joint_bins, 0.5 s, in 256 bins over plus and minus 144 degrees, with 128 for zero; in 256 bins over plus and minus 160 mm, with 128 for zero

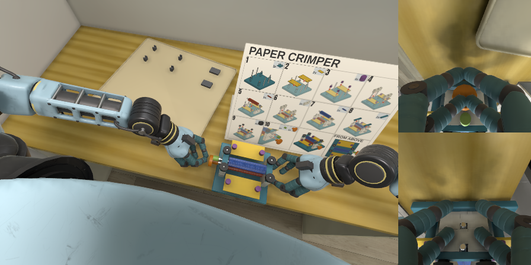R joints 69 73 -103 128 86 -46 -137, 317 -150 50, -4 50 -87, -100 -9 0, 24, tips 19 -20 131, 19 20 131, -19 19 132, -19 -20 132. L joints 58 67 -99 134 -116 40 73, 296 85 45, 5 -56 -83, 100 9 0, 0, tips 19 5 131, 19 -7 131, -19 -5 131, -19 8 131. Torso joints 758. Base. Head 19 63. Camera 112 19 598, 43 15 -89, 33 -94 0

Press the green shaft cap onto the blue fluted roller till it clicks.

128 128 128 128 128 128 128 55 128 128 128 128 128 128 128 129 128 128 128 128 128 125 129 128 127 130 131 0 128 129 128 128 127 128 128 128 128 128 128 128 128 128 128 128 128 128
